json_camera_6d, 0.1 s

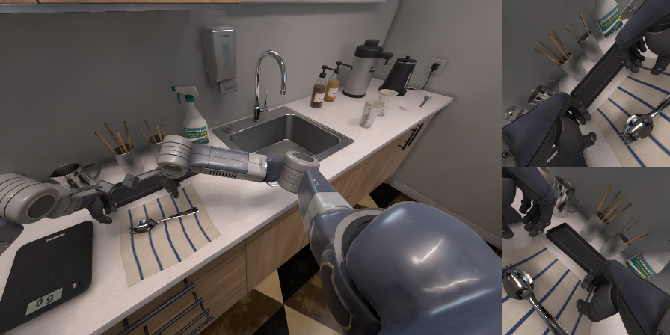R -253 78 607, 0 75 66, -67 -49 56, 21, tips 15 28 124, 21 65 125, 4 65 125, -12 66 122, -28 68 109. L -400 132 529, 0 75 66, 32 62 -71, 22, tips 15 -28 125, 21 -65 125, 4 -65 125, -12 -66 122, -28 -68 109. Base. Camera 513, 0 -75 -66
{"right": {"position": [-0.253, 0.078, 0.607], "rotation": [-0.745, 0.438, -0.502, -0.667, -0.492, 0.560], "gripper": 0.021, "thumb": [0.015, 0.028, 0.124], "index": [0.021, 0.065, 0.125], "middle": [0.004, 0.065, 0.125], "ring": [-0.012, 0.066, 0.122], "little": [-0.028, 0.068, 0.109]}, "left": {"position": [-0.400, 0.132, 0.529], "rotation": [0.947, -0.213, 0.239, 0.320, 0.624, -0.713], "gripper": 0.022, "thumb": [0.015, -0.028, 0.125], "index": [0.021, -0.065, 0.125], "middle": [0.004, -0.065, 0.125], "ring": [-0.012, -0.066, 0.122], "little": [-0.028, -0.068, 0.109]}, "base": [0.000, 0.000, 0.000]}

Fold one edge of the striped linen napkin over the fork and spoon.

{"right": {"position": [-0.243, 0.062, 0.632], "rotation": [-0.697, 0.467, -0.544, -0.717, -0.463, 0.521], "gripper": 0.022, "thumb": [0.015, 0.028, 0.124], "index": [0.021, 0.065, 0.125], "middle": [0.004, 0.065, 0.125], "ring": [-0.012, 0.066, 0.121], "little": [-0.027, 0.067, 0.109]}, "left": {"position": [-0.390, 0.123, 0.559], "rotation": [0.947, -0.214, 0.239, 0.321, 0.629, -0.708], "gripper": 0.022, "thumb": [0.015, -0.028, 0.125], "index": [0.021, -0.066, 0.125], "middle": [0.004, -0.065, 0.125], "ring": [-0.012, -0.066, 0.122], "little": [-0.028, -0.068, 0.109]}, "base": [0.000, 0.000, 0.000]}
